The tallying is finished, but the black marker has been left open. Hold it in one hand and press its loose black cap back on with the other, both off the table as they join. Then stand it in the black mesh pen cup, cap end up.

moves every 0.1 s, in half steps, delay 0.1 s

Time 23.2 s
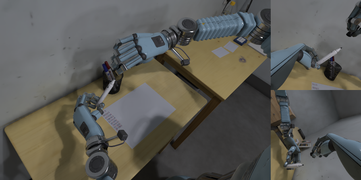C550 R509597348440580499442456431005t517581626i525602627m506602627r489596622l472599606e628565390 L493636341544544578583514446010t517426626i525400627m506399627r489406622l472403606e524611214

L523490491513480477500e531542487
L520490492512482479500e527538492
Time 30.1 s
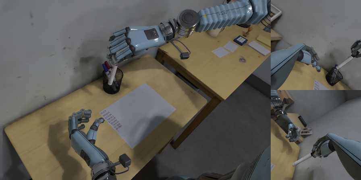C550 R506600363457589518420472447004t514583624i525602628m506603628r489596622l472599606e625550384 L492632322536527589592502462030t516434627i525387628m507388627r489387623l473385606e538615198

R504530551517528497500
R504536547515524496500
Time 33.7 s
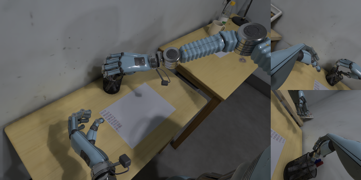C550 R504637379459586531411471464036t515563628i525615627m506615627r489614623l472617607e623579390 L492632322536527589593502462030t516434627i525387628m507388627r489387623l473385606e538615198

hold
R501488498
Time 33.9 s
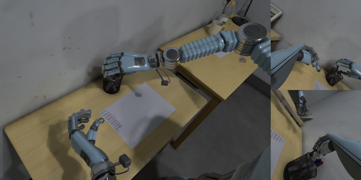C550 R504637379459586531411471464035t516563627i525615627m506615627r489615623l472617607e623579390 L492632322536527589593502462030t516434627i525387628m507388627r489387623l473385606e538615198

R505470496
R516448494
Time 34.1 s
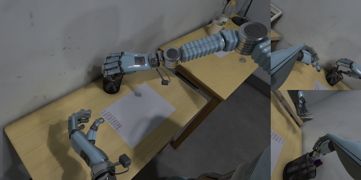C550 R504635379459585531411470464034t516564627i525614627m506615627r489615623l472617607e624578390 L492632322536527589593502462030t516434627i525387628m507388627r489387623l473385606e538615198

R533432494
R554428498
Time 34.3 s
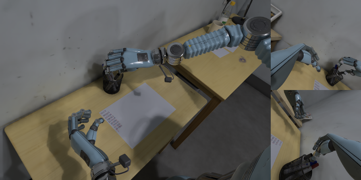C550 R506629378459585531412470464034t516565627i525614627m506615627r489615623l472617607e625573390 L492632322536527589593502462030t516434627i525387628m507388627r489387623l473385606e538615198

R572440501e566430506
R571458502
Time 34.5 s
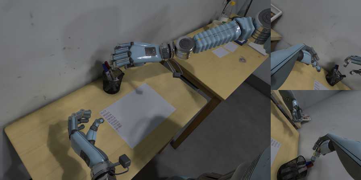C550 R513621378458585532412470464034t516565627i525614627m506615627r489615623l472617607e630565391 L492632322536527589593502462030t516434627i525387628m507388627r489387623l473385606e538615198

R554472503
R532486503
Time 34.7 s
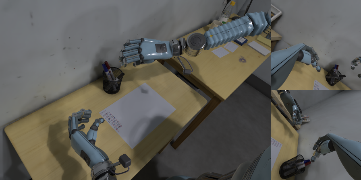C550 R520617378458585532412470464034t516565627i525614627m506615627r489615623l472617607e638559391 L492632322536527589592502462030t516434627i525387628m507388627r489387623l473385606e538615198

hold
R504500501
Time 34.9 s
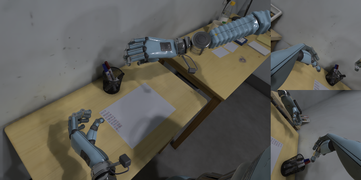C550 R523615379458585532412470464034t516565627i525614627m506615627r489615623l472617607e642557392 L492632322536527589592502462030t516434627i525387628m507388627r489387623l473385606e538615198

hold
hold
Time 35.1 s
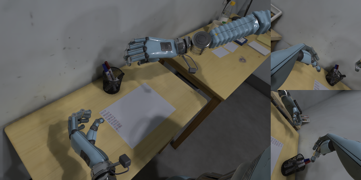C550 R523615379459585531411470464034t516565627i525614627m506615627r489615623l472617607e642557392 L492632322536527589593502462030t516434627i525387628m507388627r489387623l473385606e538615198

hold
hold
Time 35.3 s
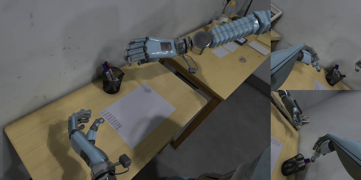C550 R523615379459586531411470464034t516565627i525614627m506615627r489615623l472617607e642557392 L492632322536527589593502462030t516434627i525387628m507388627r489387623l473385606e538615198

hold
hold
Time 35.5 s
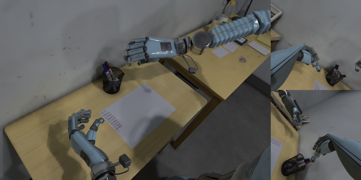C550 R523616379459586531411470464034t516565627i525614627m506615627r489615623l472617607e642557392 L492632322536527589593502462030t516434627i525387628m507388627r489387623l473385606e538615198

hold
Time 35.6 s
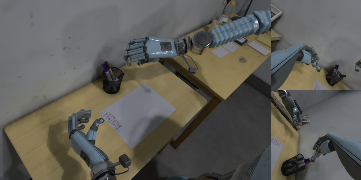C550 R523616379459586531411470464034t516565627i525614627m506615627r489615623l472617607e642557392 L492632322536527589593502462030t516434627i525387628m507388627r489387623l473385606e538615198

R501500498
hold
hold
R500498500
done
